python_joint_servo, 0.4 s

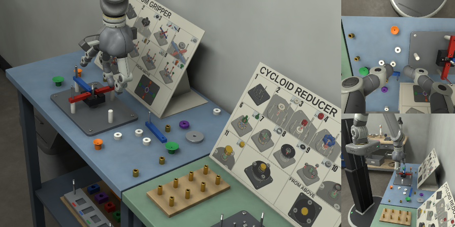R joints 4 25 2 129 -10 31 -117, 469 -19 188, 0 0 -100, -32 95 0, 17, tips 0 -21 176, 30 124 157, 0 19 178, -30 124 157. Torso joints 919. Camera 224 -1316 962, 25 80 -55, 96 -27 5
arm.servo_j([0.071, 0.434, 0.028, 2.245, -0.170, 0.537, -2.051])
arm.gripper.move(0.017)
arm.move_thumb(0.000, -0.021, 0.176)
arm.move_index(0.030, 0.124, 0.157)
arm.move_middle(0.000, 0.019, 0.178)
arm.move_ring(-0.030, 0.124, 0.157)
torso.move(0.919)

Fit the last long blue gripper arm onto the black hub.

arm.servo_j([0.033, 0.549, 0.041, 2.065, -0.188, 0.612, -2.017])
arm.gripper.move(0.018)
arm.move_thumb(0.000, -0.022, 0.176)
